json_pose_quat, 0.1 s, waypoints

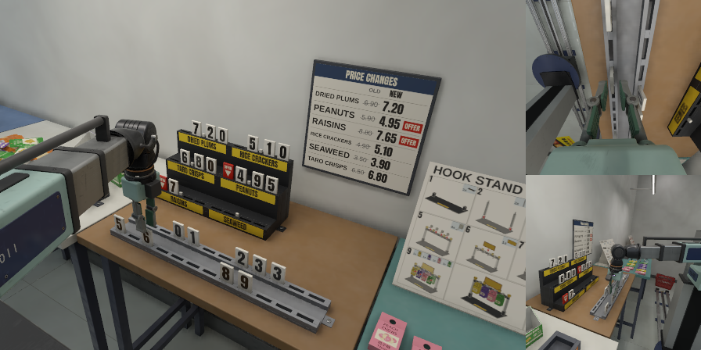R 291 -569 80, 0 0 -100, -1 -100 0, 20. Base. Camera -296 -53 612, 41 -78 -46, -87 -49 5
{"arm": {"position": [0.291, -0.569, 0.080], "rotation": [0.001, 1.000, -0.003, 0.001], "gripper": 0.020}, "base": [0.000, 0.000, 0.000]}

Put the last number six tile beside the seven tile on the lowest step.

{"arm": {"position": [0.288, -0.568, 0.056], "rotation": [0.000, 1.000, 0.000, 0.000]}, "base": [-0.001, 0.000, 0.000]}
